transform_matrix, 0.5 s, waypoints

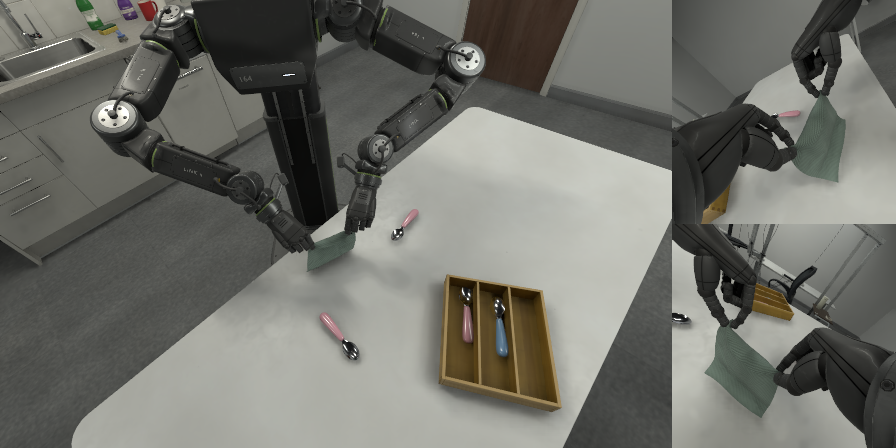R 506 92 112, -4 28 -96, 75 64 16, 0, tips 12 34 103, 14 47 105, 6 38 53, -8 36 47, -18 35 43. L 466 196 112, 12 -18 -98, -96 23 -16, 0, tips 16 -34 103, 18 -47 104, 6 -38 53, -8 -36 47, -18 -35 43. Camera 951 217 714, -64 -8 -76, 0 100 -10
right matrix: -0.657 0.753 -0.039 0.506 0.716 0.640 0.279 0.092 0.235 0.155 -0.959 0.112; gripper: 0.000; thumb: 0.012 0.034 0.103; index: 0.014 0.047 0.105; middle: 0.006 0.038 0.053; ring: -0.008 0.036 0.047; little: -0.018 0.035 0.043
left matrix: -0.254 -0.960 0.120 0.466 -0.956 0.231 -0.180 0.196 0.145 -0.161 -0.976 0.112; gripper: 0.000; thumb: 0.016 -0.034 0.103; index: 0.018 -0.047 0.104; middle: 0.006 -0.038 0.053; ring: -0.008 -0.036 0.047; little: -0.018 -0.035 0.043

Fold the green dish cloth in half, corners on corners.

right matrix: -0.708 0.666 0.236 0.546 0.694 0.593 0.409 0.107 0.132 0.453 -0.881 0.068; thumb: 0.015 0.049 0.097; index: 0.017 0.030 0.097; ring: -0.009 0.036 0.047
left matrix: -0.268 -0.885 0.381 0.498 -0.962 0.270 -0.050 0.210 -0.059 -0.380 -0.923 0.064; thumb: 0.015 -0.048 0.097; index: 0.016 -0.032 0.097; ring: -0.009 -0.035 0.047
